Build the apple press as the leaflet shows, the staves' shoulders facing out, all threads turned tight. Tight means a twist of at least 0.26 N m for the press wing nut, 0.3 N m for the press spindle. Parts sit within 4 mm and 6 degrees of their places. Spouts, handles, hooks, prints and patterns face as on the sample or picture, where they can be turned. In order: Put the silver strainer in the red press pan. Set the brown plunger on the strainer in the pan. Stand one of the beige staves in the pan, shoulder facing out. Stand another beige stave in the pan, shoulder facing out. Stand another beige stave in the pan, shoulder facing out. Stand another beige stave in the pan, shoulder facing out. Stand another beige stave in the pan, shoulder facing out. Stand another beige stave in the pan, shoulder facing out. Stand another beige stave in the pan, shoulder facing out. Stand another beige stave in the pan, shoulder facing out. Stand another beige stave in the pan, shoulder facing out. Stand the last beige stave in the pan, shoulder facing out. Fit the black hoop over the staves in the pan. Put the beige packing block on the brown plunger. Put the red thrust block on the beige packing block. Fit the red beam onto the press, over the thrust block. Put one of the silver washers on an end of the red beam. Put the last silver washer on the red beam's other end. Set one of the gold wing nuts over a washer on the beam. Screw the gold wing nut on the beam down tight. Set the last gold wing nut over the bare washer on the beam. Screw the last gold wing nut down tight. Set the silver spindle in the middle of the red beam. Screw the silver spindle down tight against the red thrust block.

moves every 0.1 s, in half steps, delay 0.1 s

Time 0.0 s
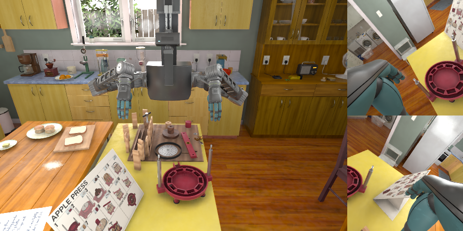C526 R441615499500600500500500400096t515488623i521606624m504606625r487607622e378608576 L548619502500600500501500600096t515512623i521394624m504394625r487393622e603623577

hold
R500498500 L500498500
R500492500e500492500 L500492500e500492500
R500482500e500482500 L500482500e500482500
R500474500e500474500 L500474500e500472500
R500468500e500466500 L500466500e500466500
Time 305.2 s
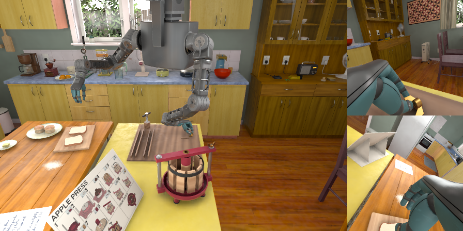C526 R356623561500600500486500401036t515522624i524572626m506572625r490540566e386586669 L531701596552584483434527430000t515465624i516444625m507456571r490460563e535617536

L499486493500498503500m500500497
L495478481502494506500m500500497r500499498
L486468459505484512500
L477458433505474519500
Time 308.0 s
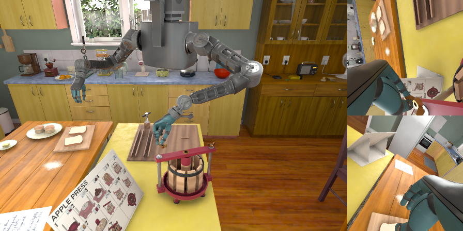C526 R356623561500600500486500401036t515522624i524572626m506572625r490540566e386587669 L482637462482563424583469454000t516464624i517443626m507455563r490457556e592569505

L490500472490488501500
Lt501492497i501510496
L499500498t500496499i500506498
Lt500497499i500505498m500501502r500500501
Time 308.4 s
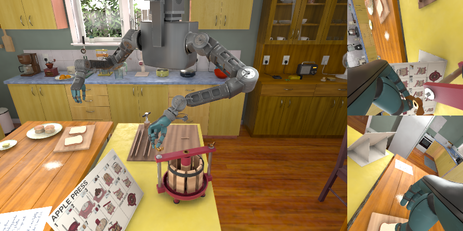C526 R356622561500600500486500401036t515522624i524572626m506572625r490540566e386587669 L479635454489556418588467465000t516464624i516443626m507455563r490457556e589574505

L500500500498500501500t500496499r500501502
Lm500501503r500501503
L500500500
hold
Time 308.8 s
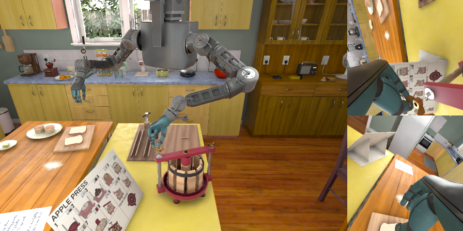C526 R356623561500600500486500401036t515522624i524572626m506572625r490540566e386587669 L479635454489556418588467466001t516465624i516443625m507456565r490458558e589574505

L498506501502500496500
L497516500505502490500
L496520498506504492500
L497520497503502495500
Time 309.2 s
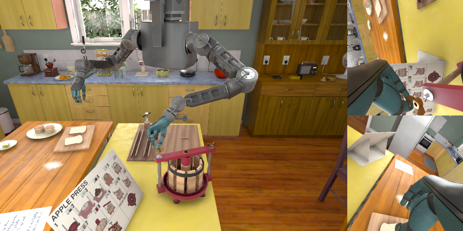C526 R356623561500600500486500401036t515522624i524572626m506572625r490540566e386587669 L479637454490557419587465465000t516465624i516443625m507456566r490458559e587575504

L500514500
L498506501
hold
hold
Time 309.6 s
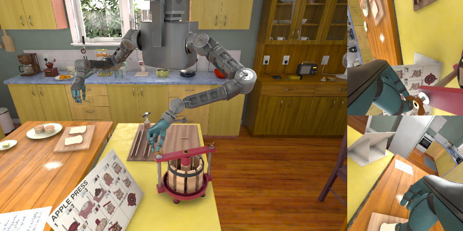C526 R356623561500600500486500401036t515522624i524572626m506572625r490540566e386587669 L479640454491559420585463463000t516465624i516443625m507456566r490458559e586575504

L500502500503502500500
L500502497
L500504497502500499500
L500508500
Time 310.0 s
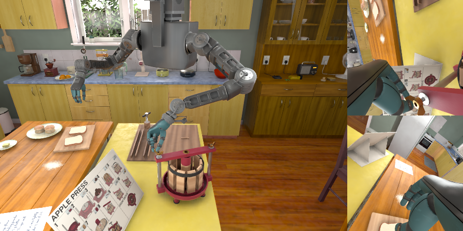C526 R356623561500600500486500401036t515522624i524572626m506572625r490540566e386587669 L478640454490560420585464462000t516465624i516443625m507456566r490458559e586575504

L500510500
L500510500
hold
hold
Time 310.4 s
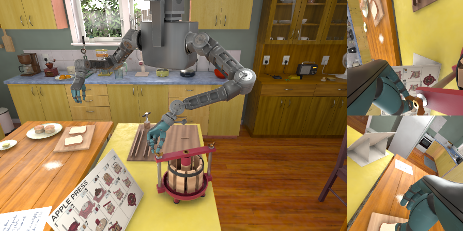C526 R356623561500600500486500401036t515522624i524572626m506572625r490540566e386587669 L478642454490560420585463462000t516465624i516443625m507456566r490458559e585576504

Lt500493498
Lt500492497i501506498r500500499
Lt500490497i501508498m500500498
L500502500t501490497i502509497r500499498
L500504500t501489497i502510497m500499498r500499498
Lm499499498
Lt501488496
Lm500500499r500500499
hold
Lt501491497i501507497
Lt500497499i500503499
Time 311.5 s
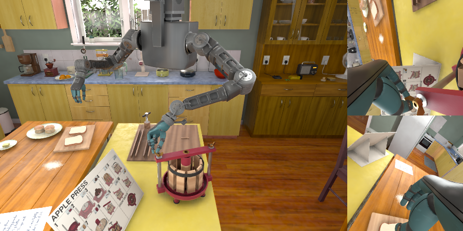C526 R356623560500600500486500401036t515522624i524572626m506572625r490540566e386587669 L478642454490560420585463462001t515465624i516444625m507455563r490457556e585576504

Lt500501500i500499500r500500501
Lt500503500i500497500
Lt500505500i500495500
Lt500505500i499493500m499501505r500502504
Lt500502500i499495500m500501504r500501505
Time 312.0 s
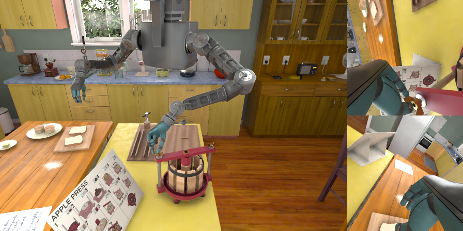C526 R356623561500600500486500401036t515522624i524572626m506572625r490540566e386587669 L479643454490560420585463462007t515469624i516440625m507455563r490457557e585576504

Lm500501507r500501505
Lm500500504r500501505
L500496506m500499504r500501504
L502490512503498500500m500500502r500501503
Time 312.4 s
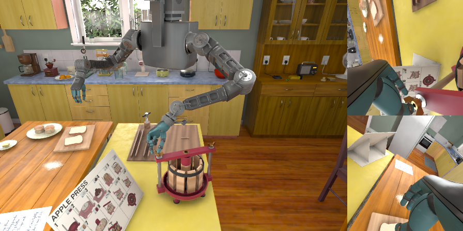C526 R356623561500600500486500401036t515522624i524572626m506572625r490540566e386587669 L478643454490560420585463462010t515471624i515436625m506456570r490459564e585576504

L503482516507492499500m500500502
L503476516516484500500t500507500i500493500m500500502
L499472508528470502500t500512500i500488500
L500470494539458503500t500510500m500500502
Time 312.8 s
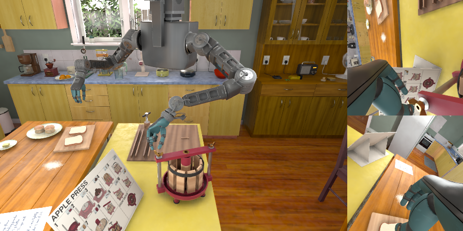C526 R356623561500600500486500401036t515522624i524572626m506572625r490540566e386587669 L479639457497567425588467467015t515474624i515432625m507456573r490460566e586575504

L499474483550448507500
L499480474556442513500
L502488472556438520500e481498487
L505496472555438525500
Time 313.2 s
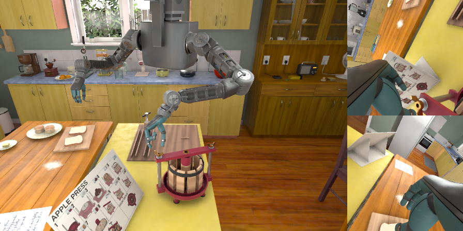C526 R356622561500600500486500401036t515522624i524572626m506572625r490540566e386587669 L480635455515590458598481494027t515482624i515424625m507456574r490460566e581576500

L507502471547442528500
L506508476540450529500
L506508485527464522500
L505504490516478516500
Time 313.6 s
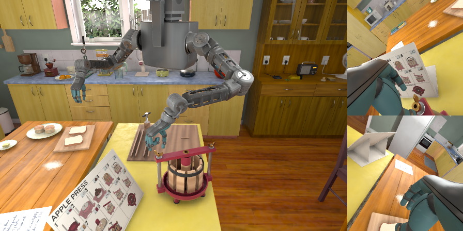C526 R356623561500600500486500401036t515522624i524572626m506572625r490540566e386586669 L481636451505600496595497530027t515482624i515424625m507456574r490460566e581576500

L502502496506488508500
hold
hold
hold
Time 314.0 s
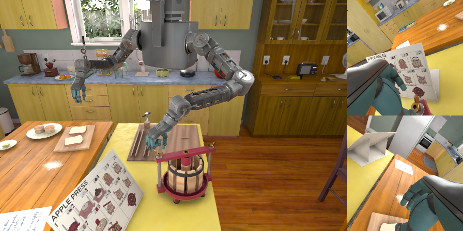C526 R356623561500600500486500401036t515522624i524572626m506572625r490540566e386586669 L481636450500600501593500537027t515482624i515424625m507456574r490460566e582577502

L499512498
L499524498
L500530500
L500526497
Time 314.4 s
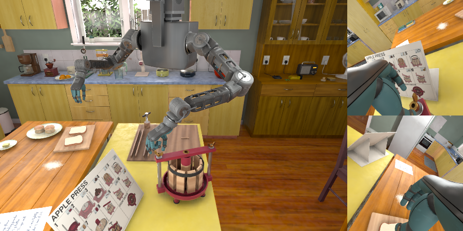C526 R356623561500600500486500401036t515522624i524572626m506572625r490540566e386586669 L481640450500600500593500537027t515482624i515424625m507456574r490460566e581578502

L499516483500498500500
L495506470500494500500
L484500466500494500500
L472500474500494500500
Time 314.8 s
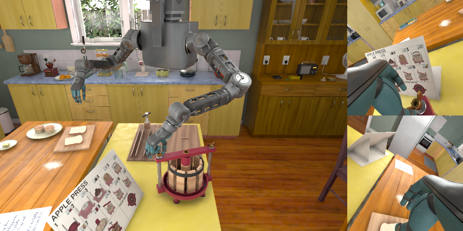C526 R356623561500600500486500401036t515522624i524572626m506572625r490540566e386586669 L480643446500600501592499540028t516483624i515424625m507456574r490460566e579580501

L464500488500494500500t499499500
L464500504498492501500t499498500
L471500519498492501500
L483502533500494500500t501497500
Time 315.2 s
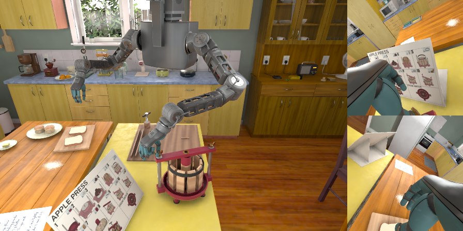C526 R356623560500600500486500401036t515522624i524572626m506572625r490540566e386586669 L473643444500600500590500544029t514484624i515424625m507456574r490460566e572582499

L498502538500494500500
L514502535500492500500t503498500
L529502525500492500500
L537502510500494500500t503502500
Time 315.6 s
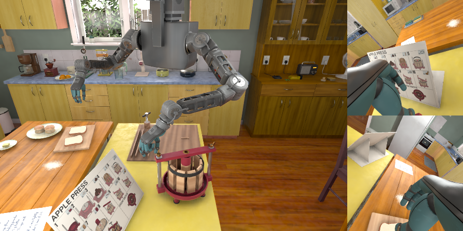C526 R356622561500600500486500401036t515522624i524572626m506572625r490540566e386586669 L474643451500600500587500549024t514479624i515424625m507456574r490460566e575583501

L539502491500494500500t501503500
L533500474500492500500
L519500463500492500500t499503501
L503498461500494500500t498503501
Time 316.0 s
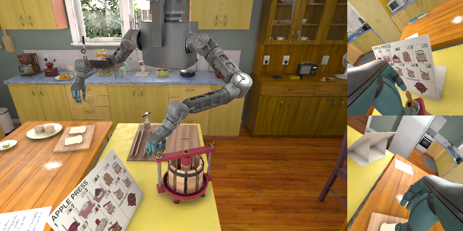C526 R356623561500600500486500401036t515522624i524572626m506572625r490540566e386586669 L481643449500600500585500553026t517481624i515424625m507456574r490460566e581581503

L486498465500494500500
L472500474500494500500t498500500
L464500488500494500500t498498499
L464500504500494500500t498497499
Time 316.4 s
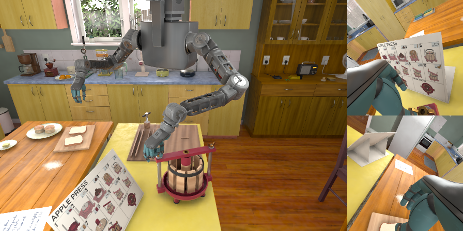C526 R356623561500600500486500401036t515522624i524572626m506572625r490540566e386586669 L478643442500600501582500557031t515486625i515424625m507456574r490460566e576582501

L470500520500492500500t499496499
L482500531500492500500t501496500
L497502537500494500500e516500507
L514502535500494500500t504498500
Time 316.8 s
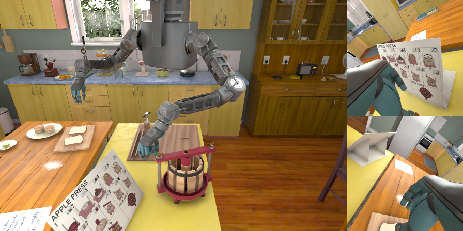C526 R356623560500600500486500401036t515522624i524572626m506572625r490540566e386586669 L472643447500600501579500561027t512482624i515424625m507456574r490460566e572585501

L529502525500492500500
L539504512500492500500t503503500
L538502492500494500500
L533500477500494500500t500504501
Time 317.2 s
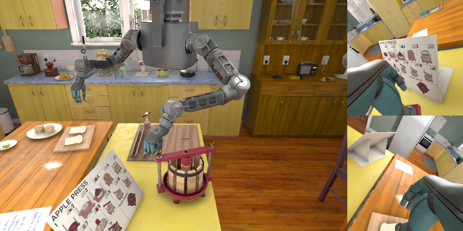C526 R356622561500600500486500401036t515522624i524572626m506572625r490540566e386587669 L479643451500600501576500565024t517479624i515424625m507456574r490460566e579583504

L520500465500494500500t499504501
L506500461500492500500
L486498465500492500500t498501500
L474498472500494500500t497499500
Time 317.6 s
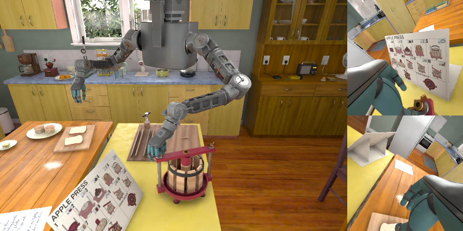C526 R356623561500600500486500401036t515522624i524572626m506572625r490540566e386587669 L482643444500600501572500569030t517485625i515424625m507456574r490460566e579582504

L466498487500494500500t497497499
L463500503498494501500
L470500520498494501500t500496499
L480502532500492500500t502496500
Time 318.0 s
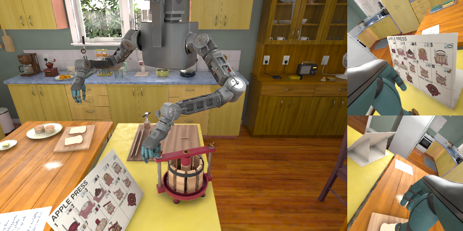C526 R356623560500600500486500401036t515522624i524572626m506572625r490540566e386587669 L475643442499600501569500572029t512484624i515424625m507456574r490460566e573585502

L497502537500492500500t503497500
L513502537500494500500
L530504527502494499500t504501500
L537502510500492500500t503503501
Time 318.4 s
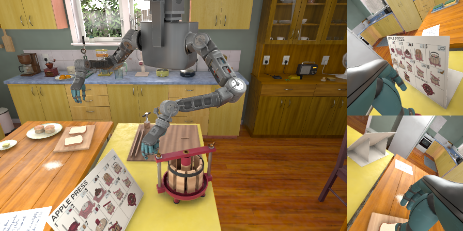C526 R356622561500600500486500401036t515522624i524572626m506572625r490540566e386587669 L475643449499600500565500576024t515479624i515424625m507456574r490460566e574587504

L539500493500492500500
L533500480500494500500t500503501
L521500466500494500500t498503500
L507500462500494500500
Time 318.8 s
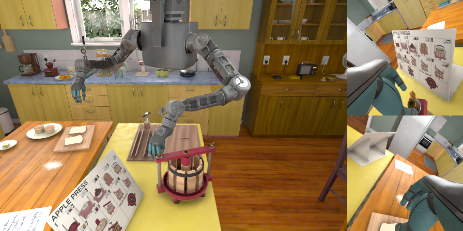C526 R356623561500600500486500401036t515522624i524572626m506572625r490540566e386587669 L483644447499600501561500579027t518482625i515424625m507456574r490460566e580585506

L499498474500496500500t497500500
Lt497498500
L502500499
Lt498497499
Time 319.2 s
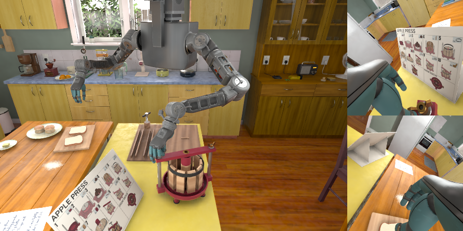C526 R356623561500600500486500401036t515522624i524572626m506572625r490540566e386587669 L483644443499600501559500581030t515485625i515424625m507456574r490460566e578585505

hold
L497500497t499497499
L487498490t500497500
L476496484
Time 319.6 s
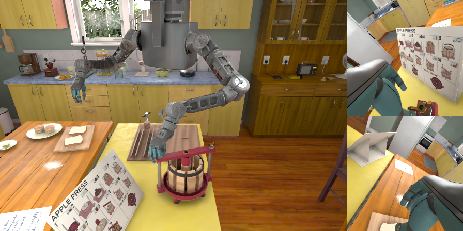C526 R356623561500600500486500401036t515522624i524572626m506572625r490540566e386587669 L483644443499600501559500581028t514483624i515424625m507456574r490460566e578585505

L467496489t500497500
L466500500t501497500e471506490
L468500514e481506496
L477502525e490506501
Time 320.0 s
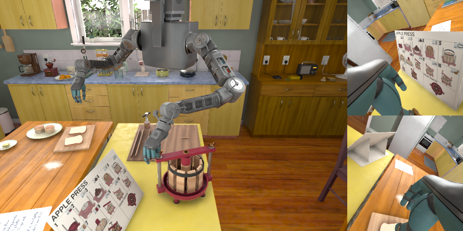C526 R356622560500600500486500401036t515522624i524572626m506572625r490540566e386587669 L476643441499600501559500581027t513482624i515424625m507456574r490460566e572587503

L487502534t503498500
L501502536
L517502533t503501500
L528502524t502503500
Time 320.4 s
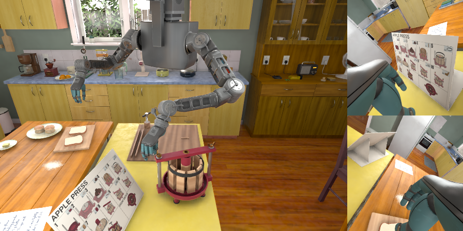C526 R356623560500600500486500401036t515522624i524572626m506572625r490540566e386586669 L474643448499600501559500581023t515478624i515424625m507456574r490460566e572588504

L533502508t501504500
L535500494
L531500481t499503500
L524500472t498503500
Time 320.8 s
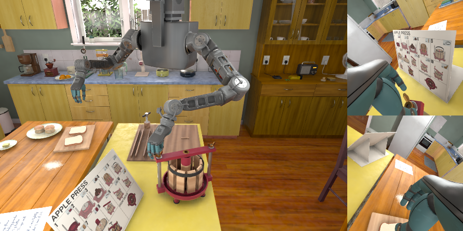C526 R356623561500600500486500401036t515522624i524572626m506572625r490540566e386586669 L481643449499600501559500581026t518481624i515424625m507456574r490460566e579585506

L507500465t497502500
L493498464
L480498473t497499500
L470500480
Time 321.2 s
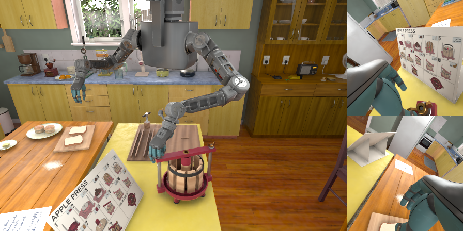C526 R356623561500600500486500401036t515522624i524572626m506572625r490540566e386586669 L482644442499600501559500581030t516485624i515424625m507456574r490460566e578585504

L466502494t499497500
L467500504
L480500507t501496501
Lt502496501
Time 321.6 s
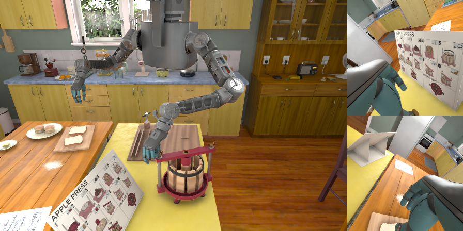C526 R356623561500600500486500401036t515522624i524572626m506572625r490540566e386586669 L476644441499600501559500581029t512484624i515424625m507456574r490460566e572587503

hold
Lt503498500
L498500501t503492499i500506500
L498490501t502493499i499510500
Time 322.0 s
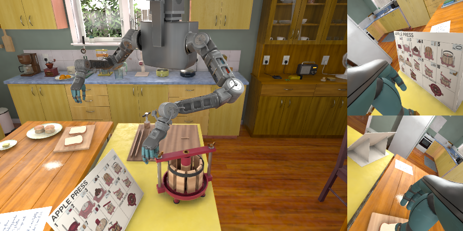C526 R356623560500600500486500401036t515522624i524572626m506572625r490540566e386586669 L475643441499600501559500581025t513480625i515424625m507456574r490460566e571587503

L500480503500498500500t502494500i500505500
L506474508499494498500t501497500i500505500
L513474515499488498500t501497499i501504499
L520484527500482500500t500499500i500503500
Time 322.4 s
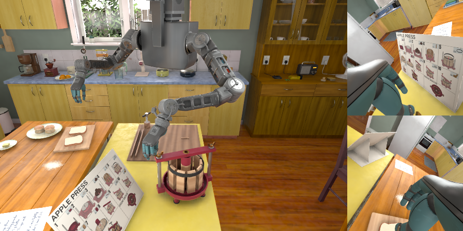C526 R356623561500600500486500401036t515522624i524572626m506572625r490540566e386586669 L476639443500600500557500582014t515473624i515432625m507456574r490460566e572586502

L527496535500478500500t500497499i500503499
L527504535499478498500t500502500i500498500
L521508532499482498500t500497499i500503499m500500499
L513516518500488500500t500502501i500497501m499500500e511502507
